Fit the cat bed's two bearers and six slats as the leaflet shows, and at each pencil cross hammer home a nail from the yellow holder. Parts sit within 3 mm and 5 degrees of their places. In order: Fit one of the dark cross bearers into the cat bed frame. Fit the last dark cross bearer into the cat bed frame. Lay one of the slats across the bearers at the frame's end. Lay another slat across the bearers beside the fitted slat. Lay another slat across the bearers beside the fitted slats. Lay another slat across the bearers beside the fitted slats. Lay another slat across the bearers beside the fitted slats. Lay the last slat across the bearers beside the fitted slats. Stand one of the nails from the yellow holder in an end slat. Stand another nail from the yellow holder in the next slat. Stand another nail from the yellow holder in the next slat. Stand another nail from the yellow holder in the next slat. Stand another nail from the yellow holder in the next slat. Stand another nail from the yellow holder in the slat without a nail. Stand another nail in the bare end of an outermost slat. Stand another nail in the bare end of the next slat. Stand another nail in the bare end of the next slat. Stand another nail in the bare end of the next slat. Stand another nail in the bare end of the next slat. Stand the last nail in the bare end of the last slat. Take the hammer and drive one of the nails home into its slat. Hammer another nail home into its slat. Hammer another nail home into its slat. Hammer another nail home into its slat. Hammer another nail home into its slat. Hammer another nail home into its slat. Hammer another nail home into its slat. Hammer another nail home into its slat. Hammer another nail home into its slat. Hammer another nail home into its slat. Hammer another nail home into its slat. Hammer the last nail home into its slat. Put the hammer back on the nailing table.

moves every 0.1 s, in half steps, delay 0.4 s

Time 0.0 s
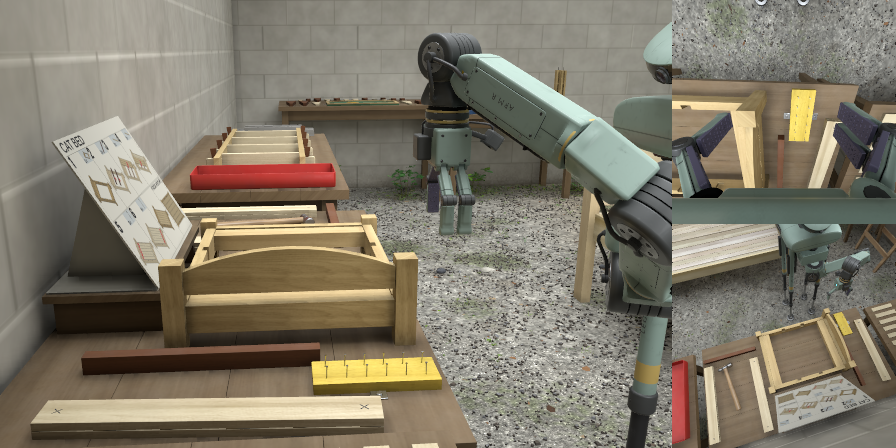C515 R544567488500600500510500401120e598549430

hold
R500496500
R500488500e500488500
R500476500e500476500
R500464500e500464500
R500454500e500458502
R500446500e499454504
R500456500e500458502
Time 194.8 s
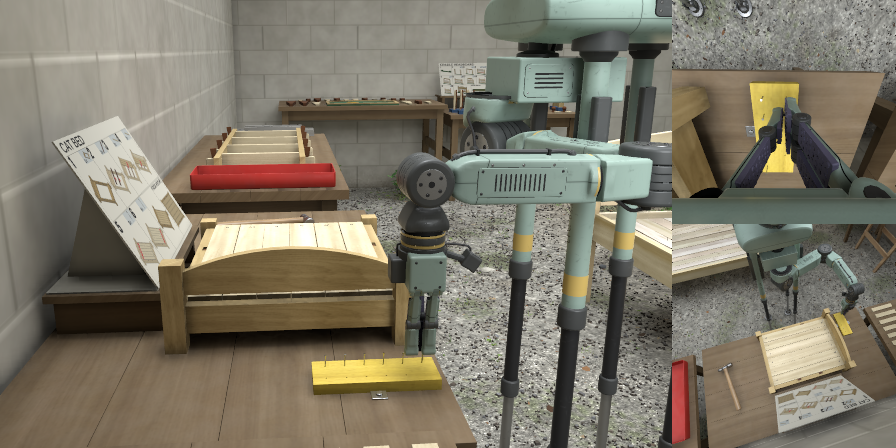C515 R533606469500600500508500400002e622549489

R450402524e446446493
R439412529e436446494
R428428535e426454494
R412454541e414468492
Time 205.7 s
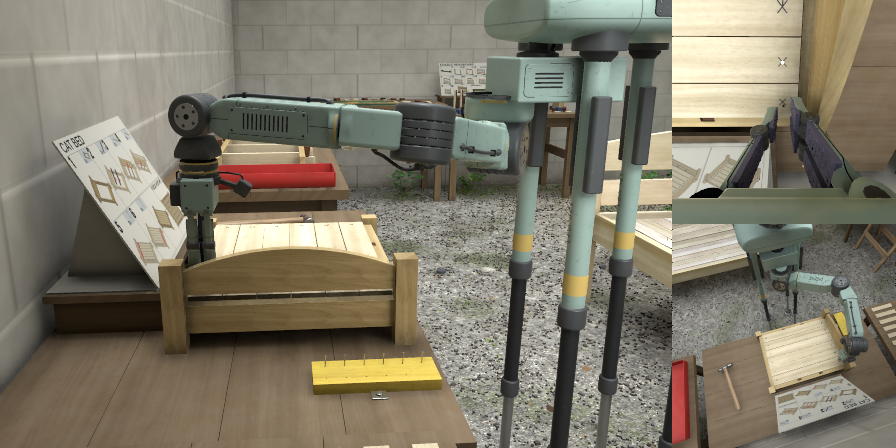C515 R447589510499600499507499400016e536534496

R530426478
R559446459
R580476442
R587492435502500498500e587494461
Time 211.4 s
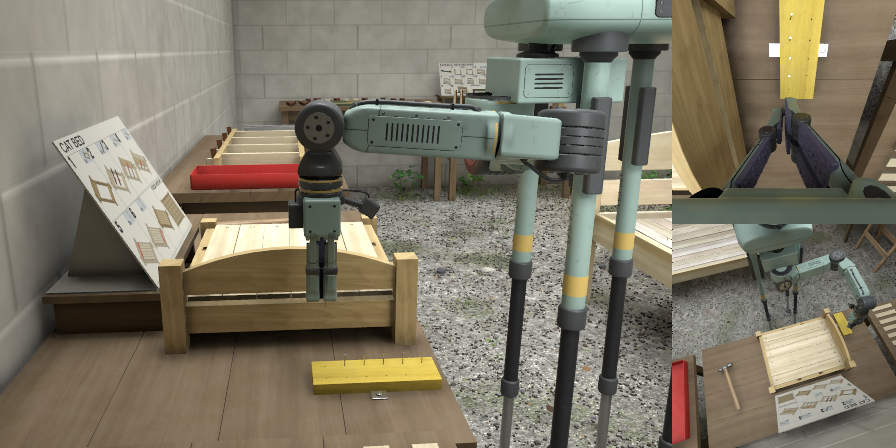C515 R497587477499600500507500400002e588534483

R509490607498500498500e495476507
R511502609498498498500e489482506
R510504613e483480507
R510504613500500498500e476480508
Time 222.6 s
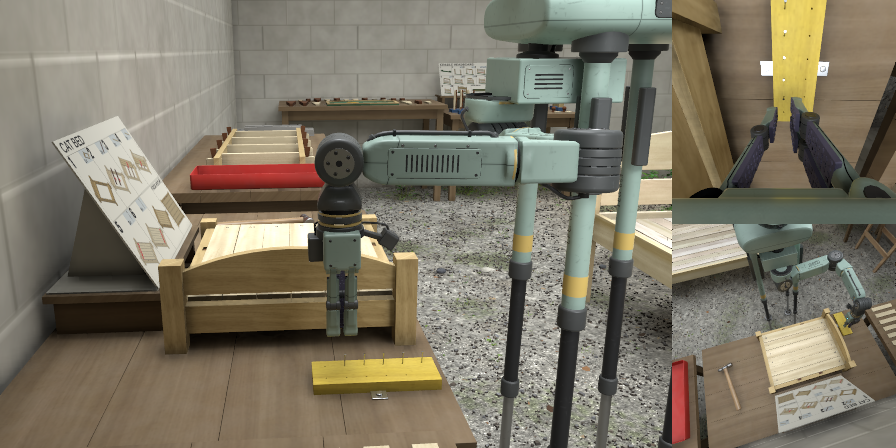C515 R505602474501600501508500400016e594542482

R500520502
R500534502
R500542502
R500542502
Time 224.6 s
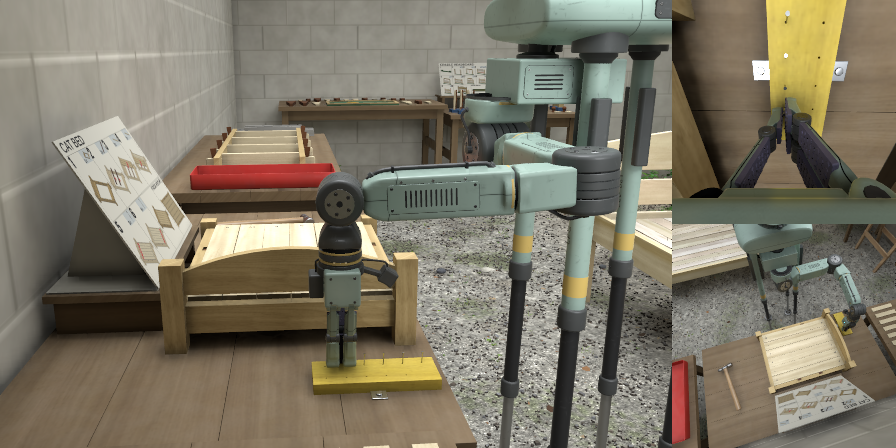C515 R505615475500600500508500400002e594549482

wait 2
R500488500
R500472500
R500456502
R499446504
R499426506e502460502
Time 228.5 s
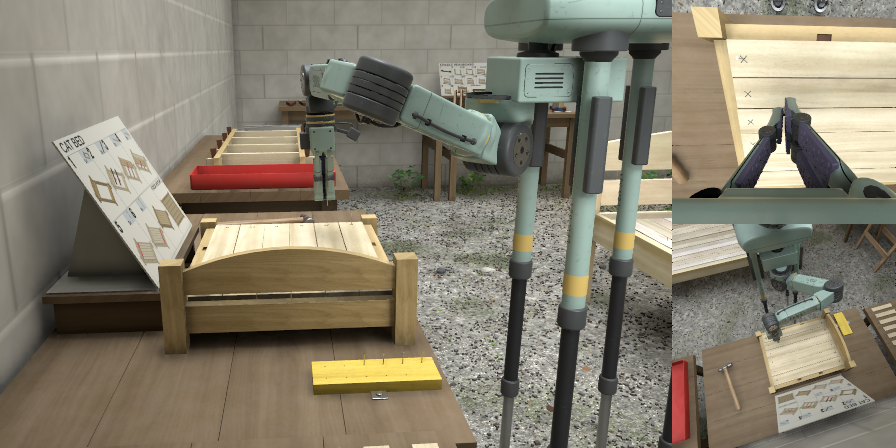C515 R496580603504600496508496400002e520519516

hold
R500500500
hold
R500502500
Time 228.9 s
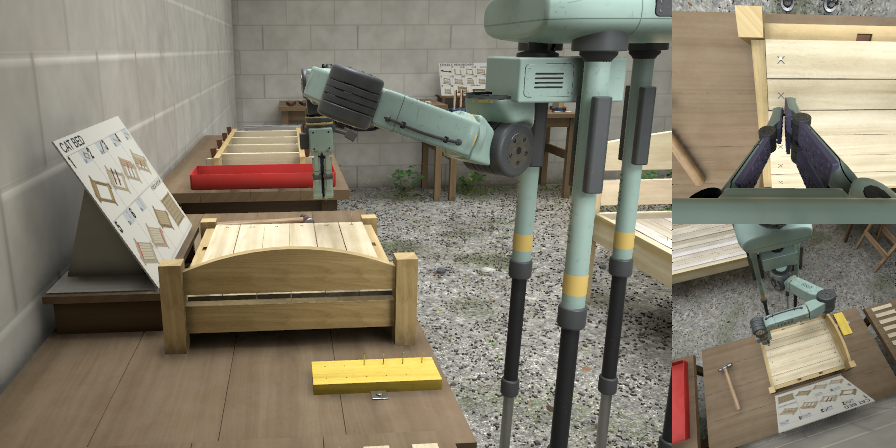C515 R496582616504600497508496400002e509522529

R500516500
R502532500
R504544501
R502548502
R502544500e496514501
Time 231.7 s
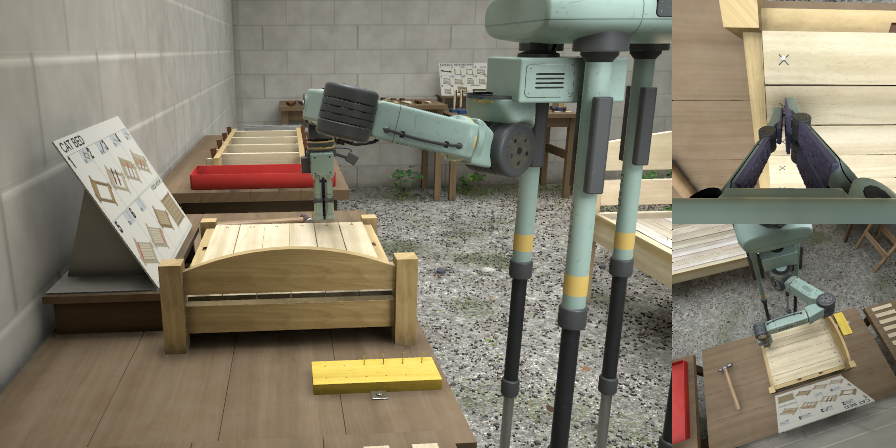C515 R496595616504600498508498400002e508529528

R501528492
hold
R501528494
hold
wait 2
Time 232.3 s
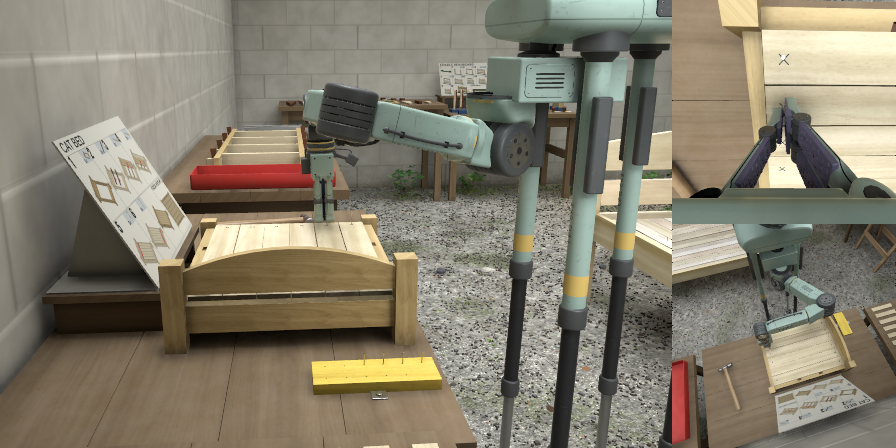C515 R496596616504600499508498400002e508529528

R501526492
R501528492
hold
R501530492
R499532492
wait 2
R501526494
R501522496
R501518496498500500500
R500512498500500500500
R500508498
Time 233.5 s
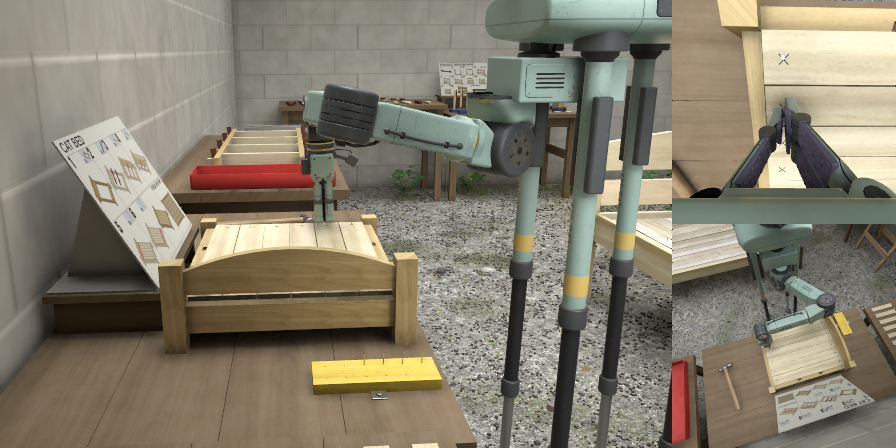C515 R496596616504600499508499400002e508530528

R500504498500500500510
hold
hold
R500504500
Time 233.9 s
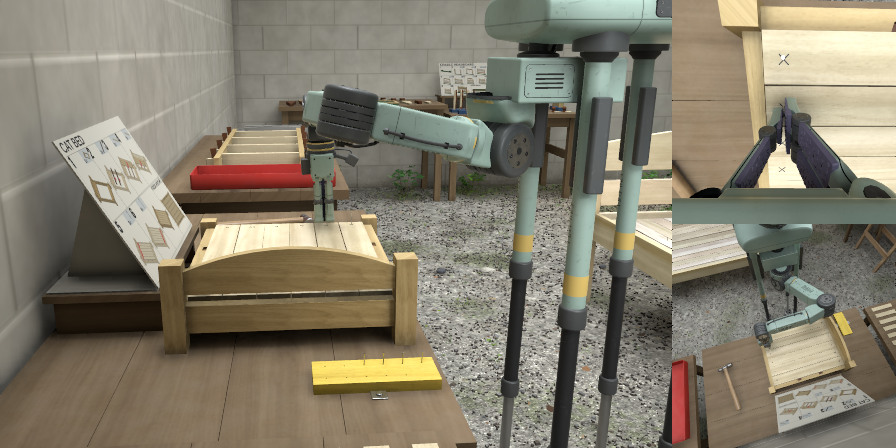C515 R496596616504600499508499400002e508530527

R500498502
R500484500
R500470498e506480499
R502458490e514472488
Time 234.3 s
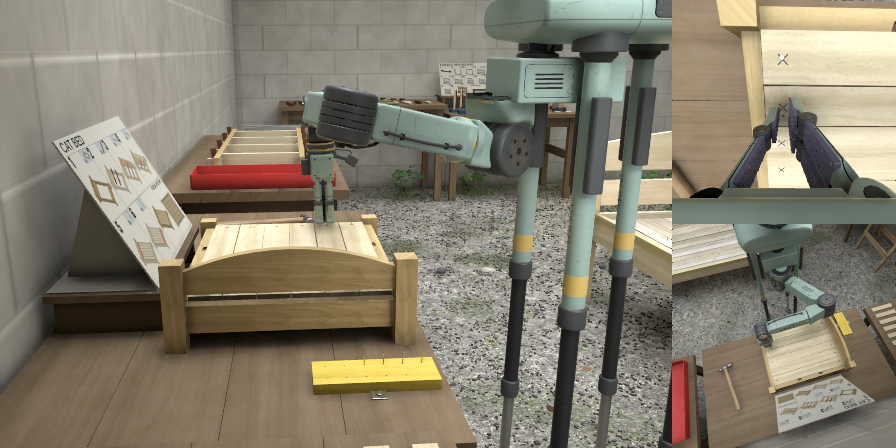C515 R496596616504600499508499400016e508530527

R502454476
R505454446
R509456418
R511456405
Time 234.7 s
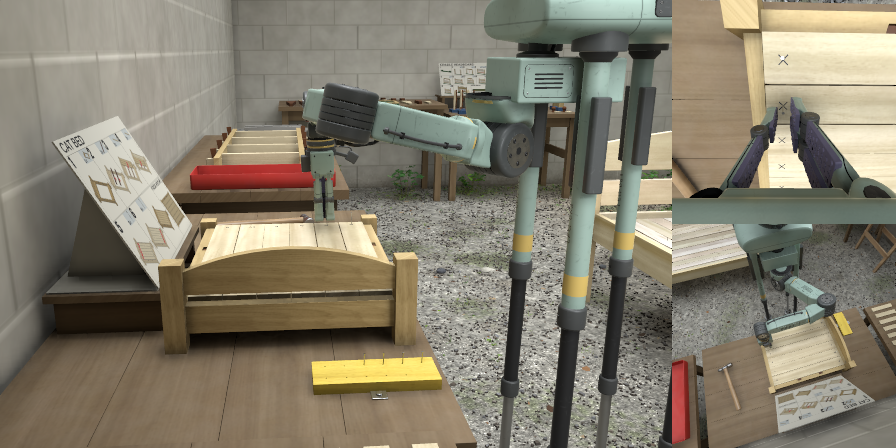C515 R496593616504600499508499400016e508528527

R512456399e576494419
R510458396e581494424
R511462392
R511470394500500500500
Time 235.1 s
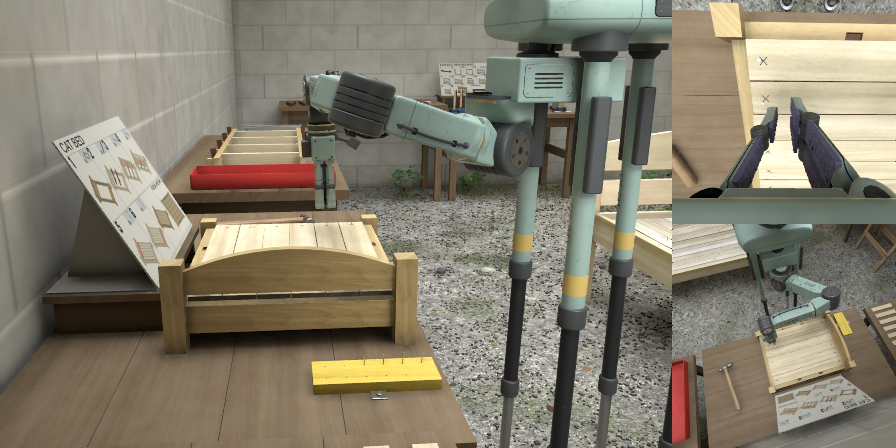C515 R497584606504600499508499400016e515525518

R511478392
R512482386e602502443
R512488388498500500500e611486453
R512494388e603500462
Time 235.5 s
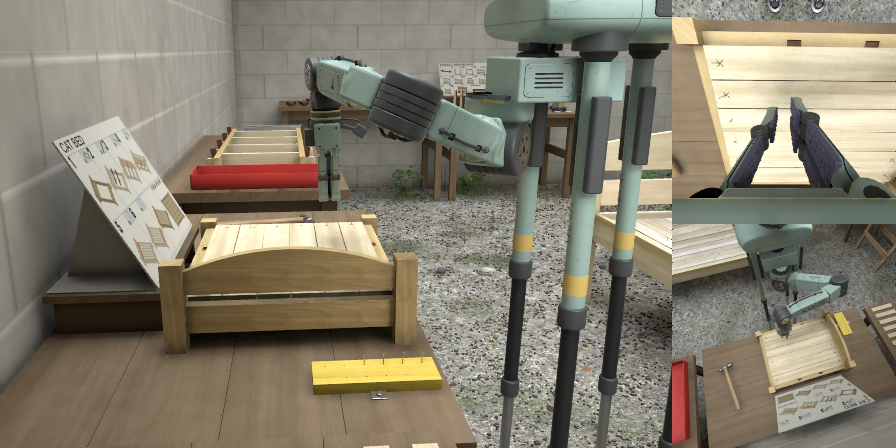C515 R500575584503600500508499400016e532524502

R512498386e604502468
R510500386500500502500e605494478
R511500390e596496485
R512502388e592488494
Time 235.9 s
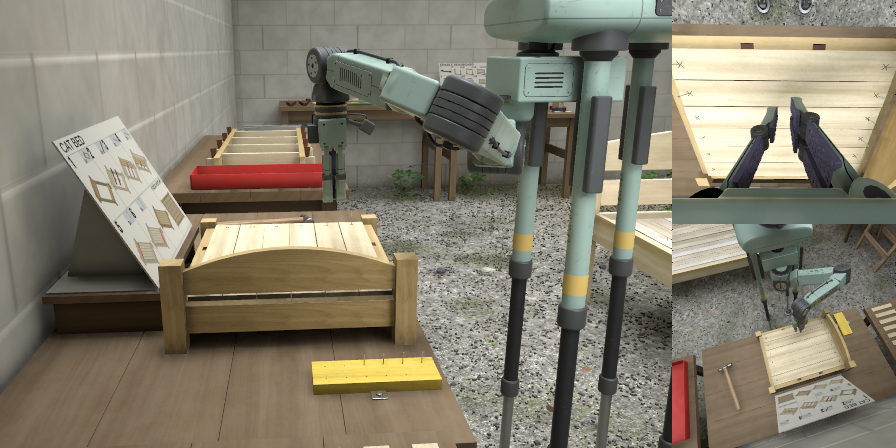C515 R502571562503600500508500400016e553526490

R512502388e582494497
R512500388e567508497
R512500386e557516497
R510502388498500502500e558490507
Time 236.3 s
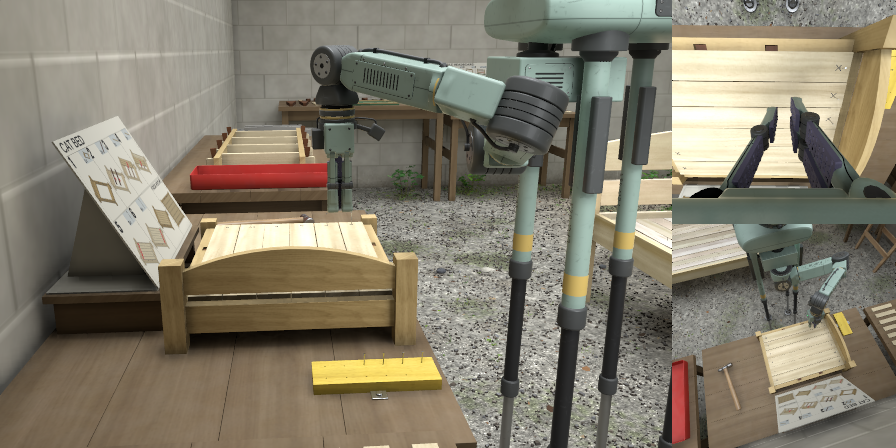C515 R505570539502600500508500400016e575526485

R512500386e551488508
R512498386498500502500e540500504
R511506390e524514500
R510526398e521524497
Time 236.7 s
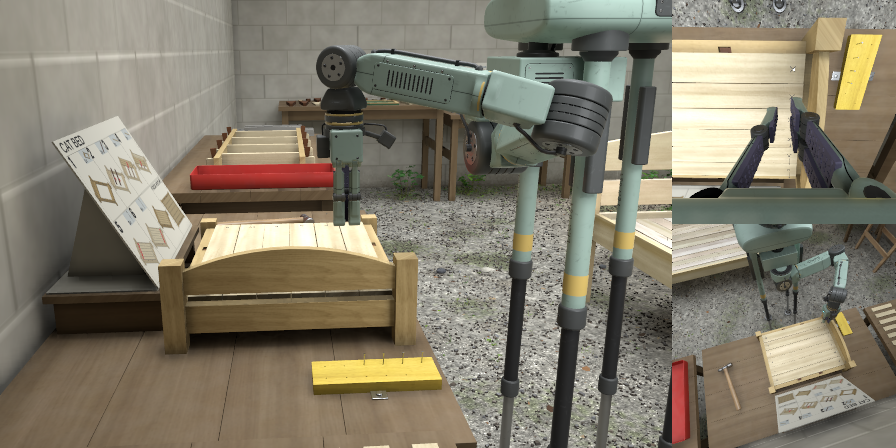C515 R508571515502600501508500400016e590527484

R510550410e517536495
R506580438e513546492
R502600462e511552492
R500606478500500502500e509554493
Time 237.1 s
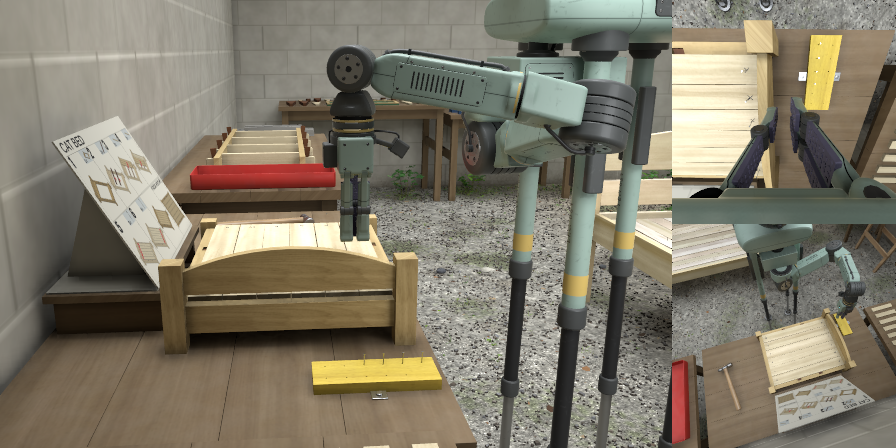C515 R510571492501600501508500400016e598527485

R499598484e507550495
R500578490
R499550494
R500526498
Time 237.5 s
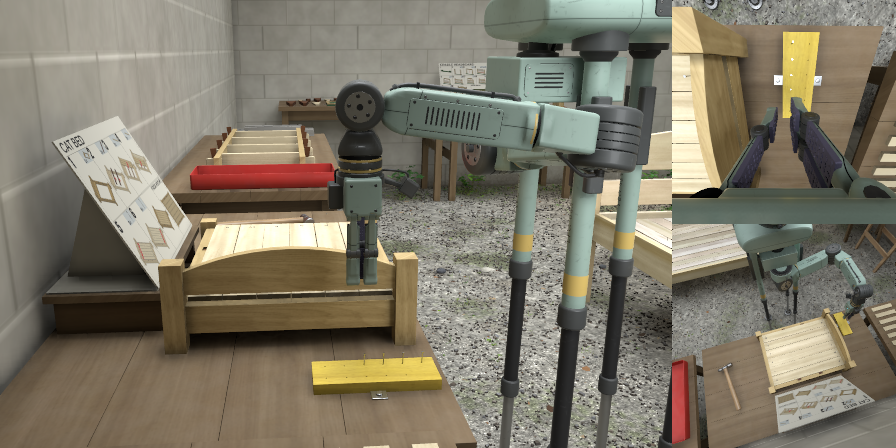C515 R512585478501600500508500400016e601536484

hold
hold
hold
hold
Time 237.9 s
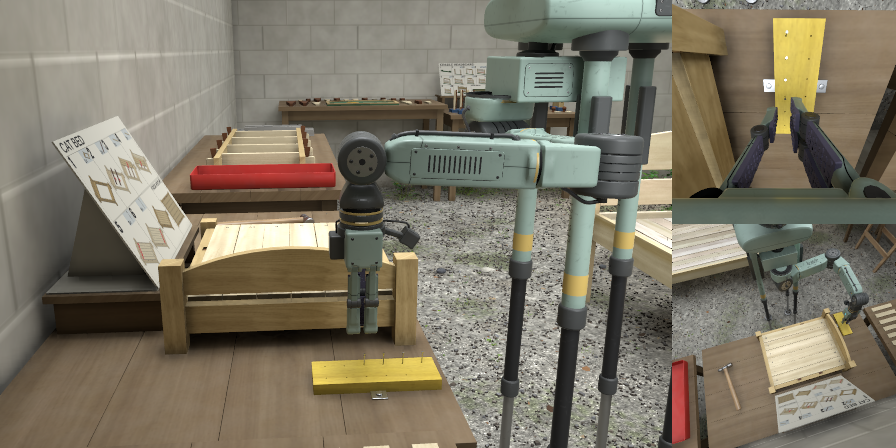C515 R512602475500600501508501400016e602545483

R500510500
R500522500
R500536500
R498542500
R498542500e498518498
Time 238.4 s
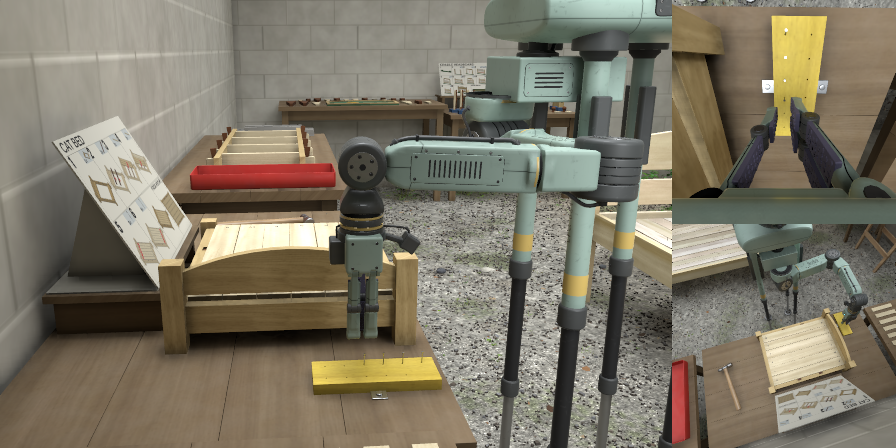C515 R512603475500600500508500400016e602545483

R500532500e500510500
R500524500e500506498
R500522500
R500512500
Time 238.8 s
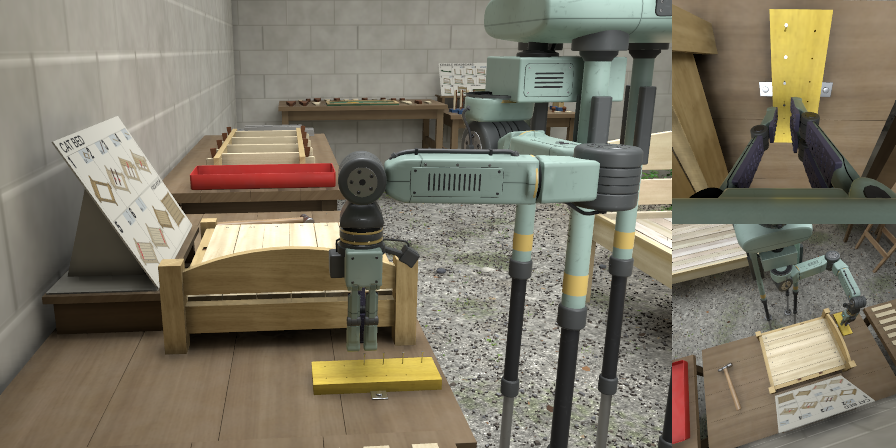C515 R512609475500600501508501400016e602549483

hold
hold
R500500500500500500484
hold
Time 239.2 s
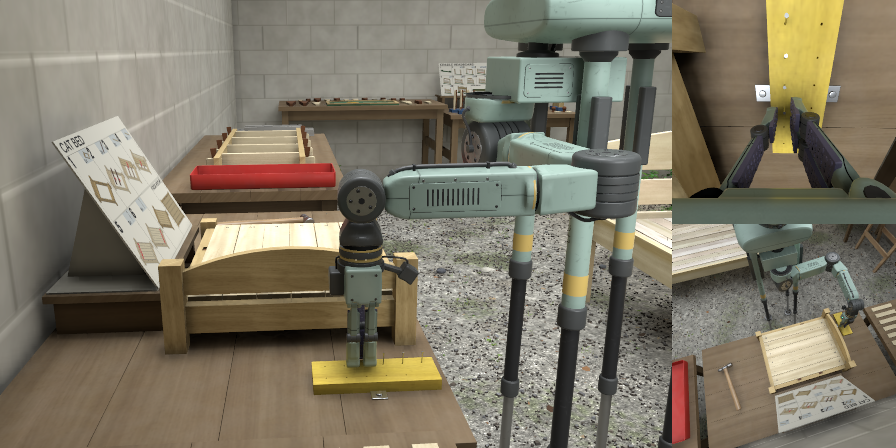C515 R512615475500600500508500400016e602551483

hold
hold
hold
hold
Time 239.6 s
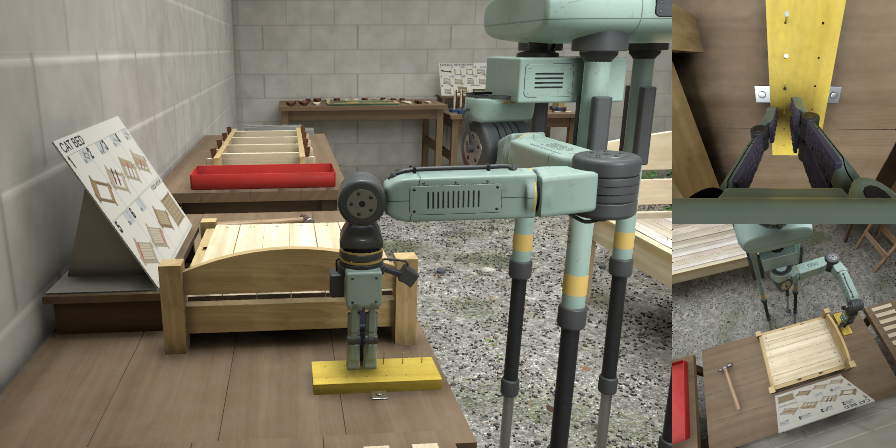C515 R512615475500600500508500400015e602551483

hold
hold
hold
hold
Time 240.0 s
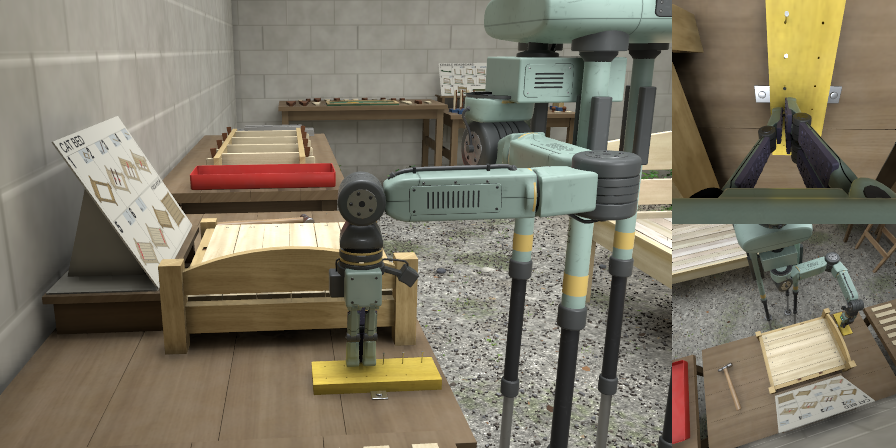C515 R512615475500600500508500400002e602551483

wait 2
R500488500
R500472500
R500456502
R499446504
R497426508e496458501
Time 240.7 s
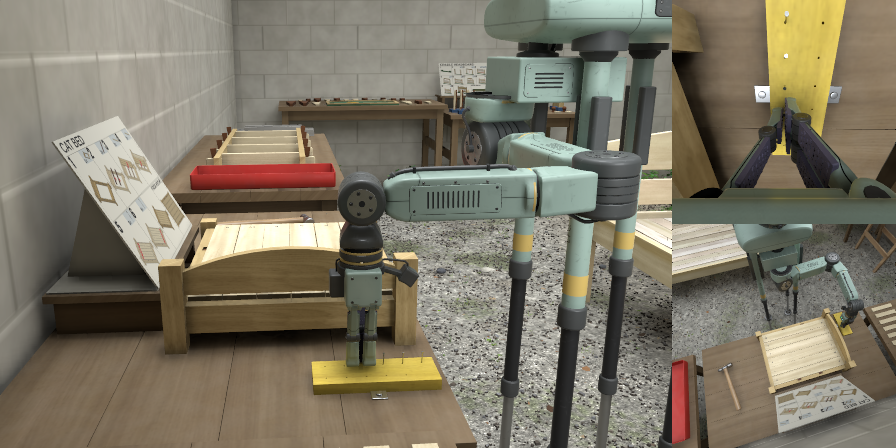C515 R512615475500600500508500400002e602551483

R496406510
R496394514
R498392514e491448505
R497392520e489444506
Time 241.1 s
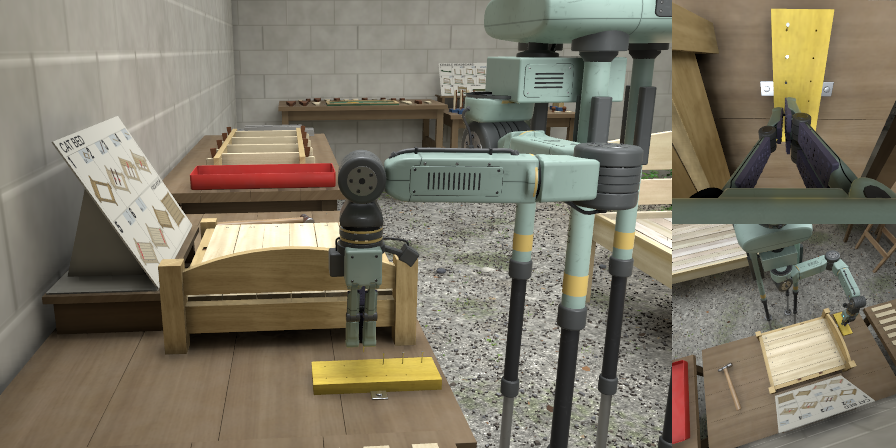C515 R512606476500600500508500400002e602548483

R494396527e485442508
R488418553500500498500e481452507
R481440578498500498500e470454507
R478470598497500495500e467466505
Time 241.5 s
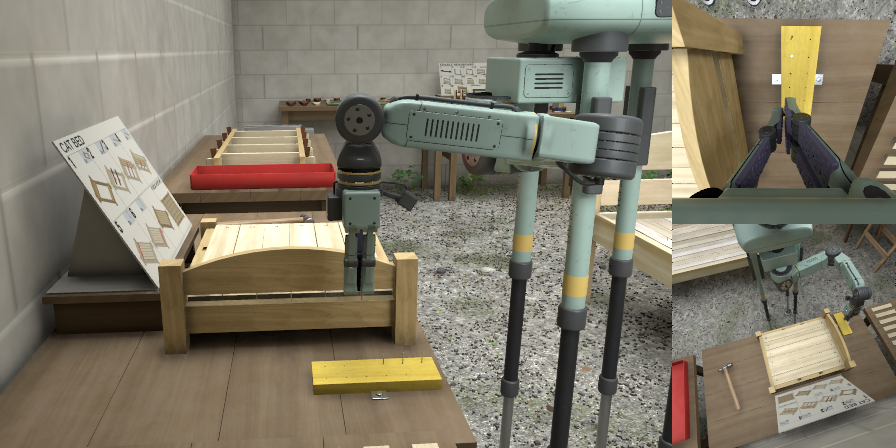C515 R511584479500600500508500400002e601537484

R479490604e461478502
R477500608500500498500e455480503
R476502610500500498500e449478504
R477506606498500498500e442476507
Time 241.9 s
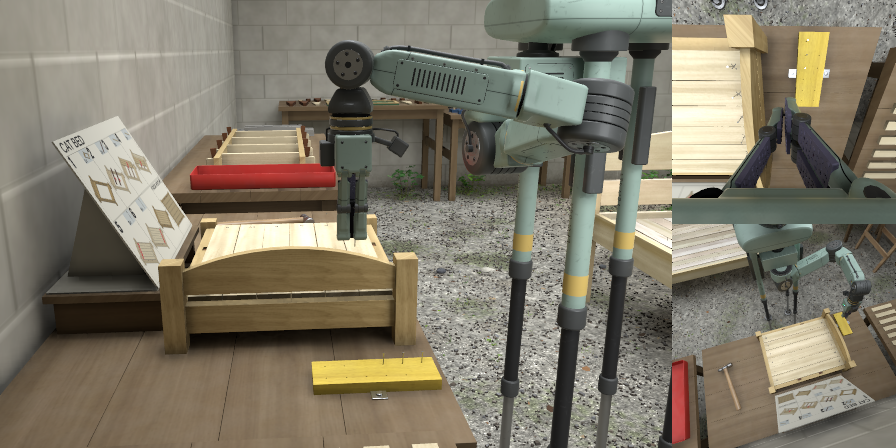C515 R508568491501600499508498400002e597527485

R476508610e438476508
R477510608500500498500e433478512
R477510608e431480513
R477514608e423488516
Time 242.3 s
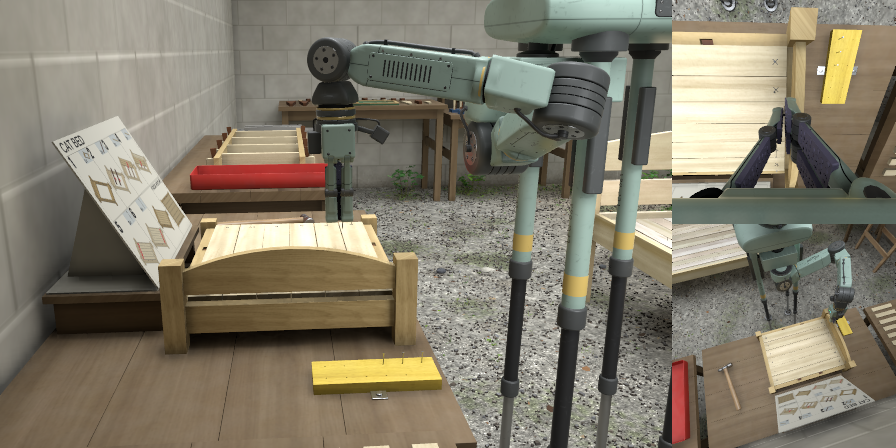C515 R504568513503600497508497400002e588521486

R477514608e411512512
R477516608e406518515
R477516608e409504526
R477516606e406508534
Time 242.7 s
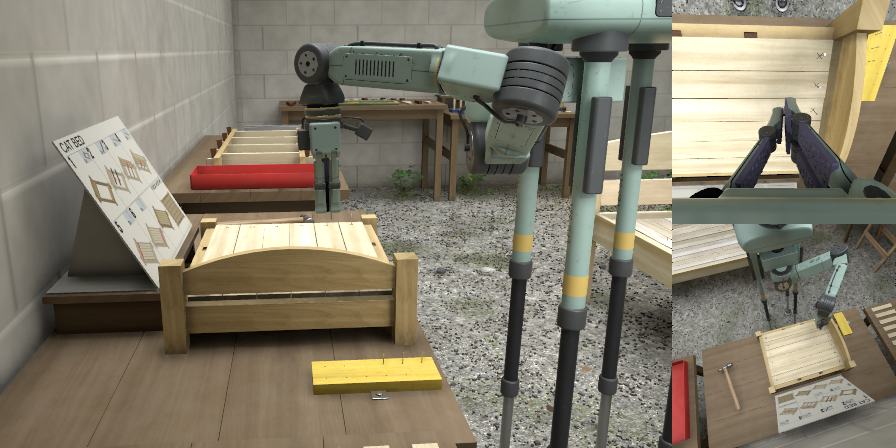C515 R499570535504600496508496400002e574516489

R477516608e399522539
R477516606
R477516606
R477516608
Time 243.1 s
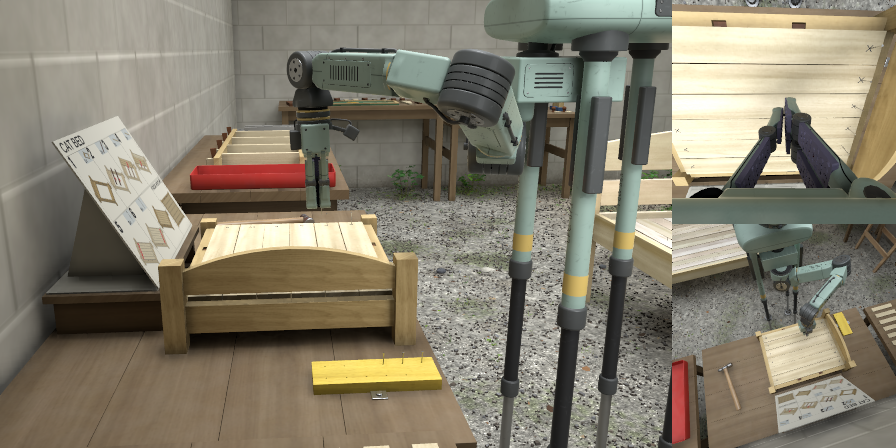C515 R494573558504600496508496400002e555517493

R476516610
R477516606e416522572
R477516608e419526576
R478516600
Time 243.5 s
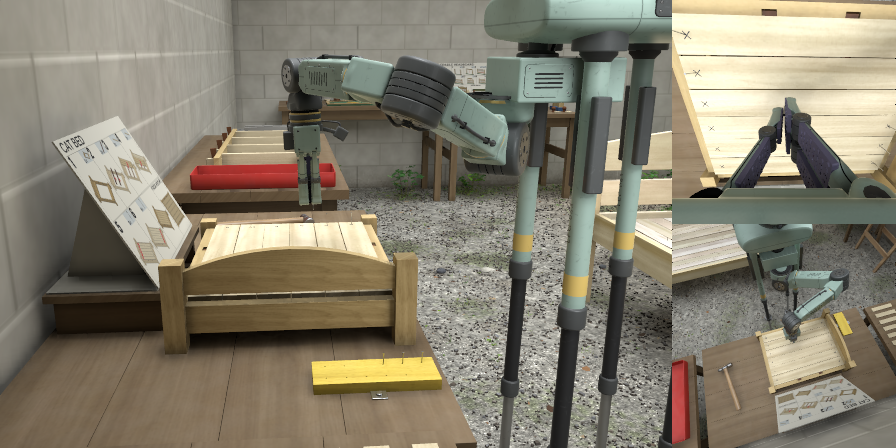C515 R489576580504600496508496400002e535519502

R482514590
R485510568
R488506547
R494504523
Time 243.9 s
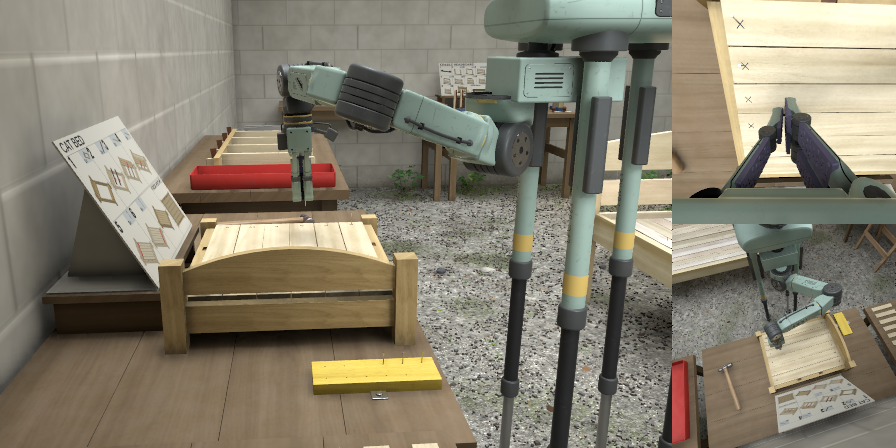C515 R484580602504600496508496400002e517522518

hold
hold
hold
R500514500
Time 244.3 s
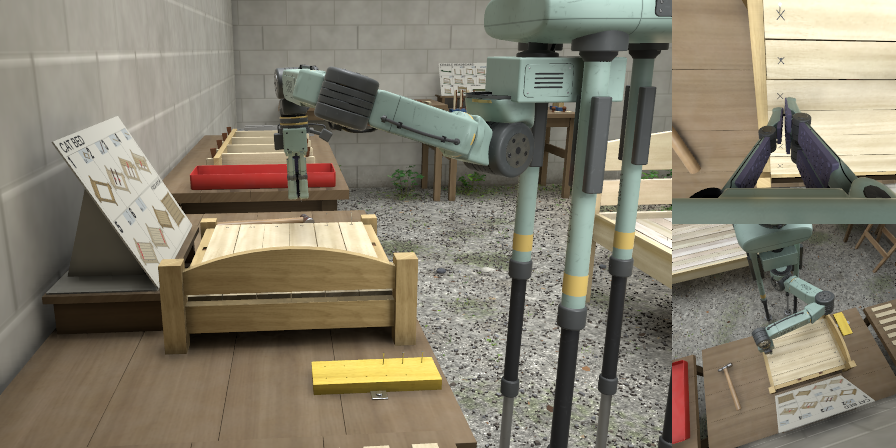C515 R481582615504600497508496400002e508523531

R500532500e498508500
R500546502
R502550500
R502542500
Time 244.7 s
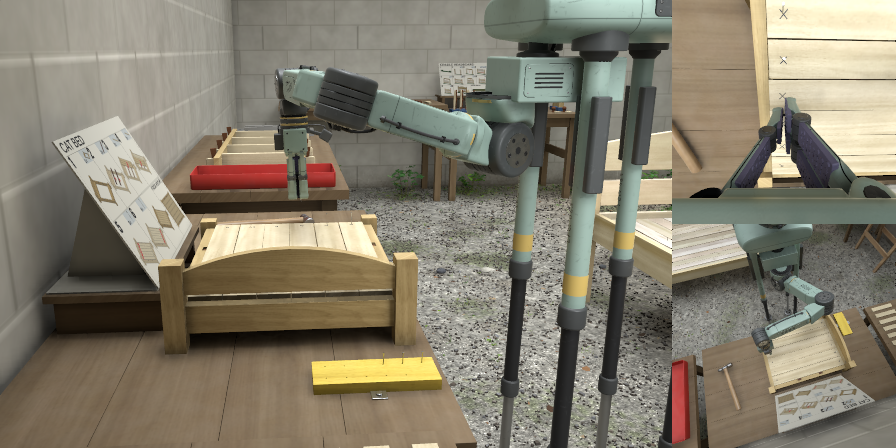C515 R481582615504600497508497400002e507523531

R500534500
R498524500
R500520500
R500512498
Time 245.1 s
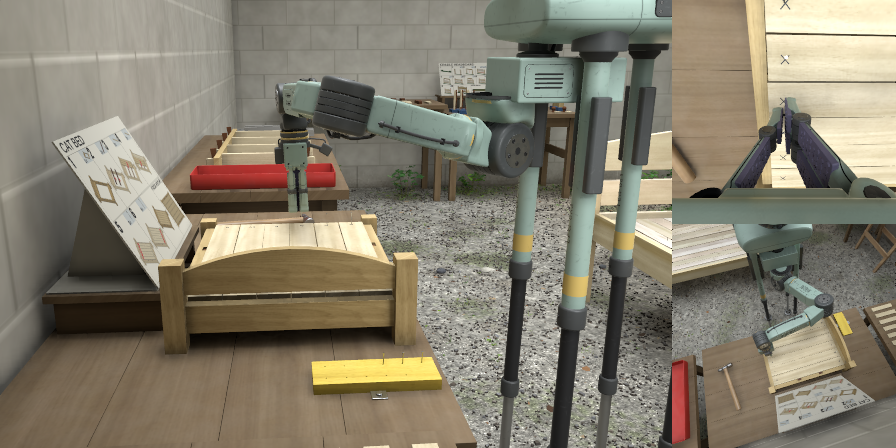C515 R481591615504600497508496400002e506526531

R501512496
R501514494
R501516494
hold
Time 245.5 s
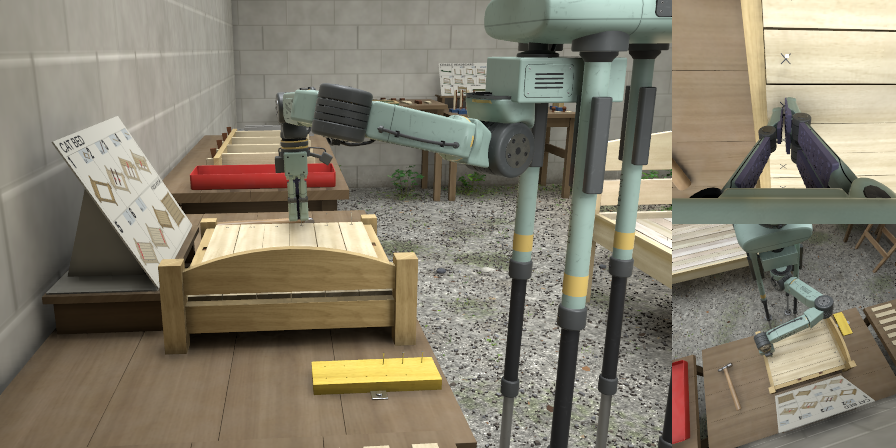C515 R481595615504600497508497400002e506529531

hold
R501518494
R499520492
R499522492
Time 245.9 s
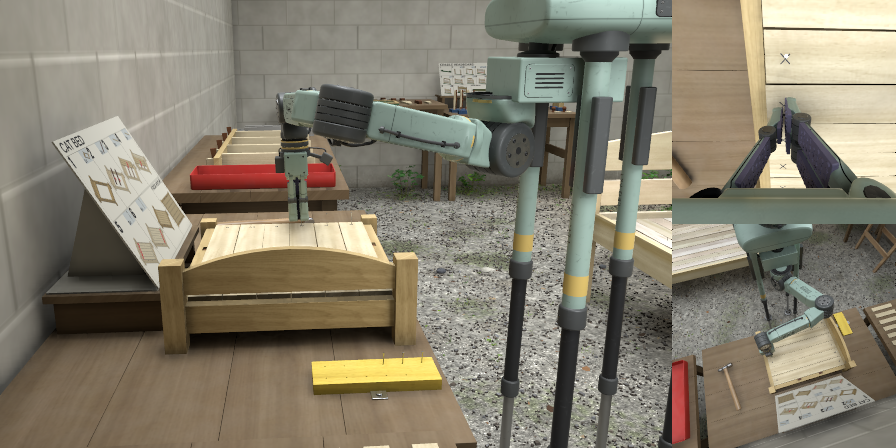C515 R481595615504600498508498400002e506530531

R499526492
hold
hold
hold
R501526492
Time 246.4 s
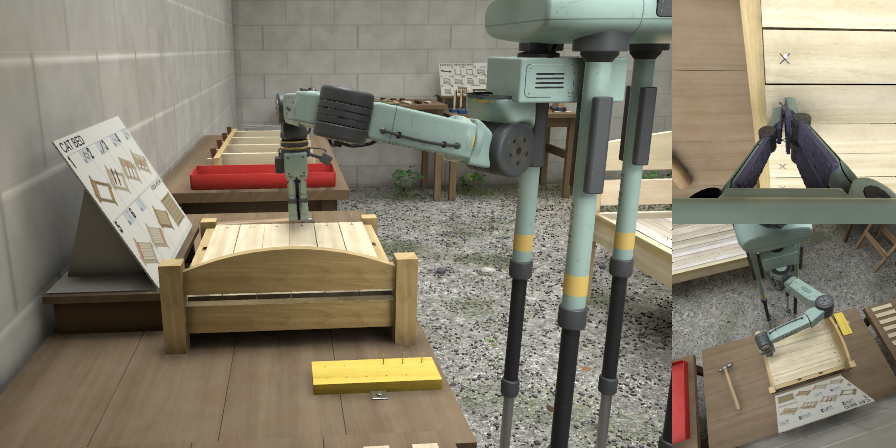C515 R481595615504600498508498400002e506530530

R500528490
R500530490
R499530492
R499532492
hold
R500532490
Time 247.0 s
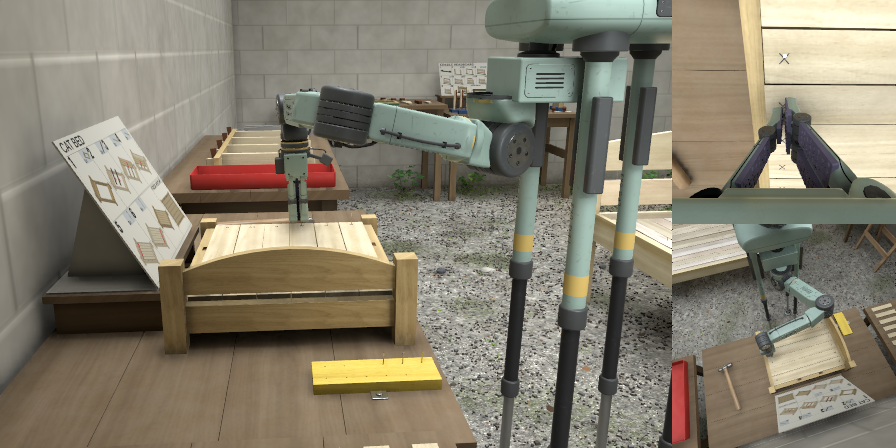C515 R481596615503600499508498400002e506530530

hold
R500532490
Re500498500
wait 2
R499526492
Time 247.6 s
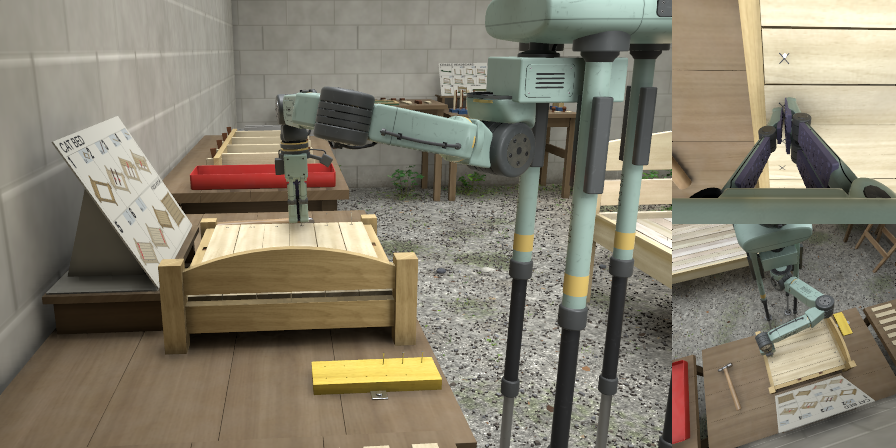C515 R481596615504600499508499400002e506531530

R499522494496500499500
R499516494498500500500
R499512496
R499508496
R498504498500500502510
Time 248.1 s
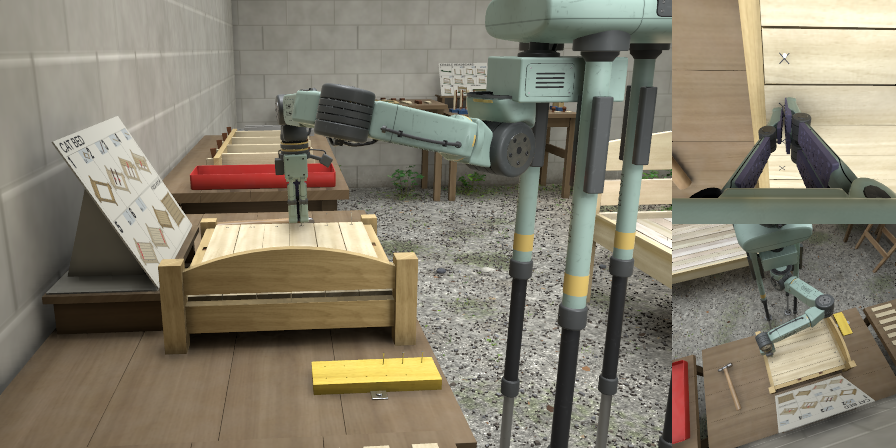C515 R481596615504600499508499400002e506530530

hold
R498502498
hold
R500498500
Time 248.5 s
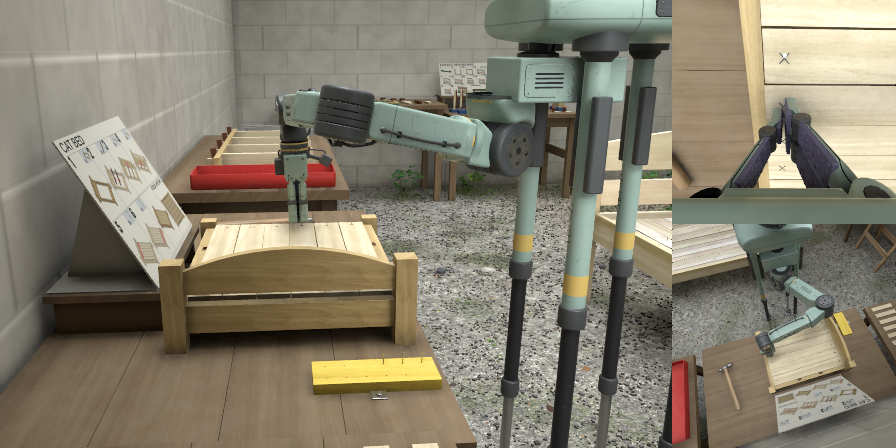C515 R481596615504600499508499400002e506530530

R500484500
R500470498
R502460488
R508456473
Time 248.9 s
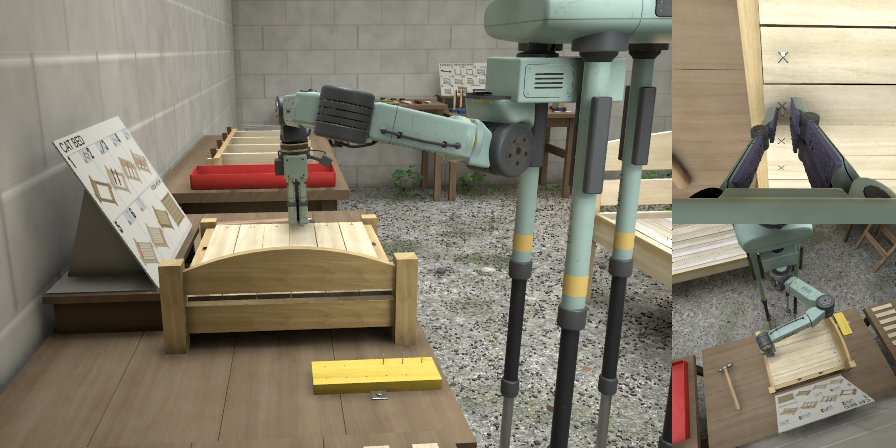C515 R481596615503600499508499400016e507530529

R515454446
R521454420e553476434
R526454403
R528456401
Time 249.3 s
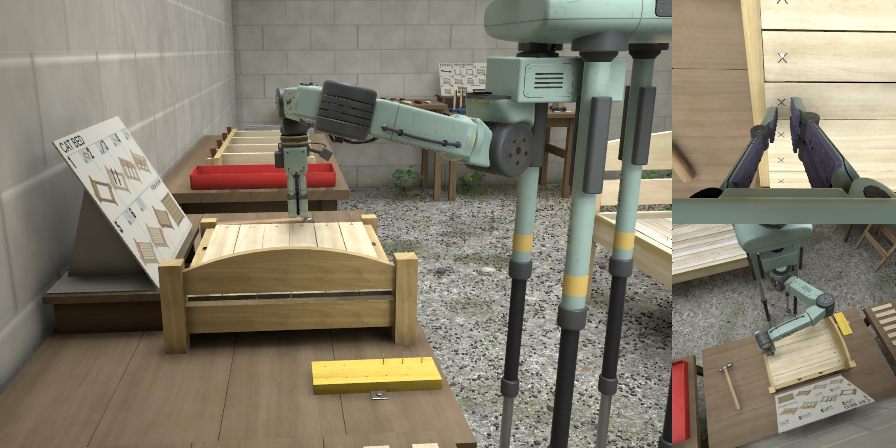C515 R481591614503600499508499400016e508528528

R529460397
R529464397e580496430
R529470393e586500433
R529474391e589508435
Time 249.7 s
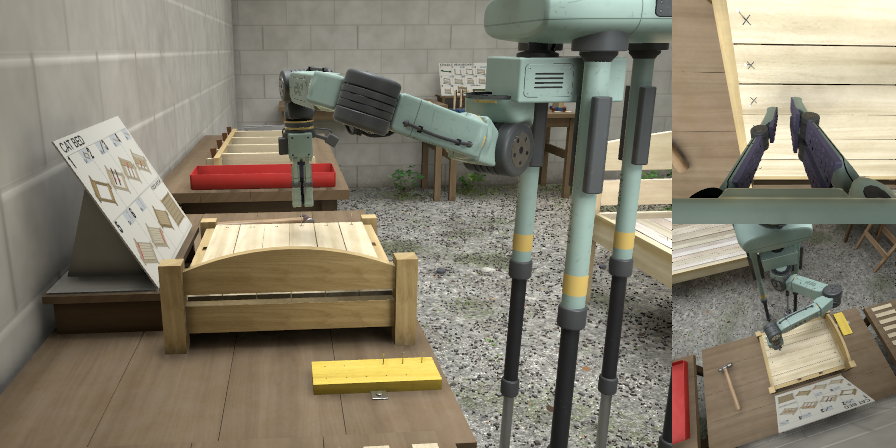C515 R485581599503600499508499400016e518523516

R528482391e591518440
R530488389e596520444
R530496387500500500500e607506454
R530500389e613494463
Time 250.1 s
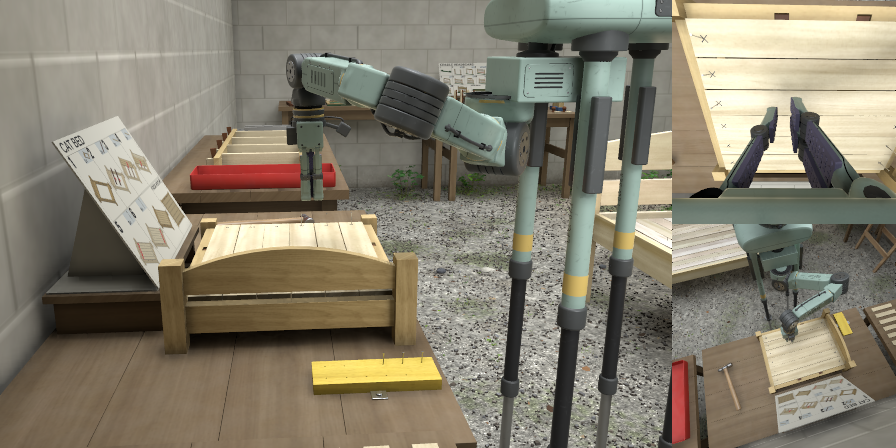C515 R491573578502600499508499400016e535523501

R530500387e608502471
R529500391e602500480
R528502389e601492488
R530500387498500502500e596500493
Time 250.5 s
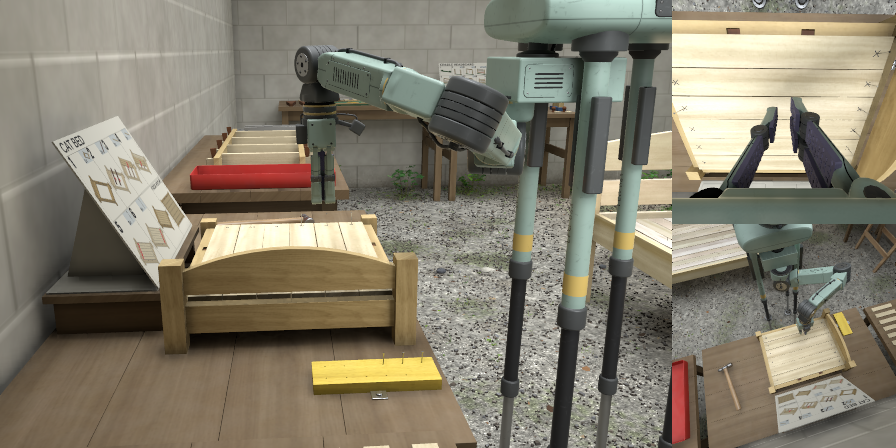C515 R497571556502600500508500400016e555526489

R529500391e582514495
R530500389e582494505
R528500389e571486509
R530500387e564502506
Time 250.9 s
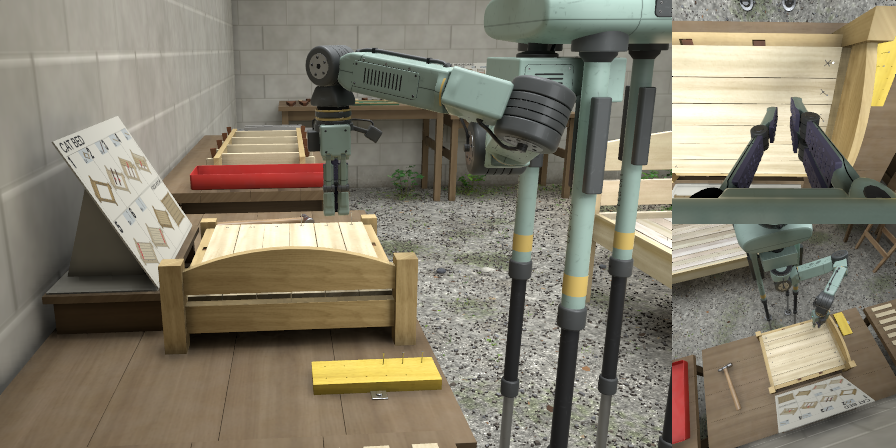C515 R504571532502600500508500400016e578526485

R529502391500500502500e552522502
R527506393e547500510
R526524399e543494511
R525546409e532508505
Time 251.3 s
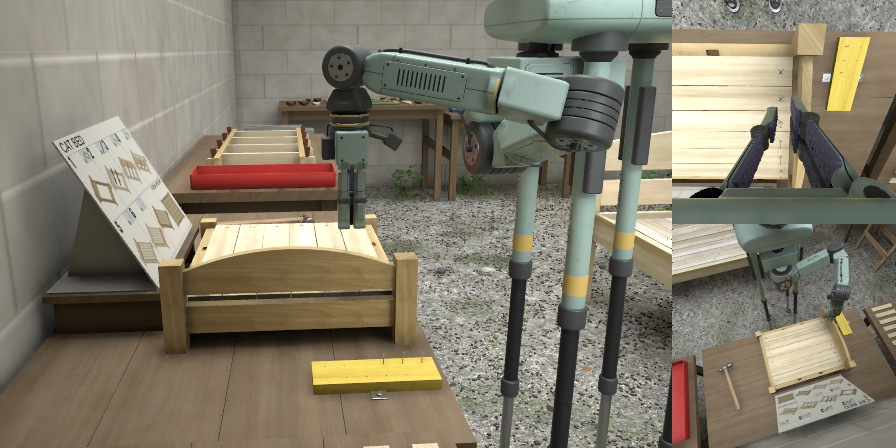C515 R510570510501600500508500400016e595526485

R516578436e523534498
R511602459e515552492
R505608479e511556492
R503598484e507552493
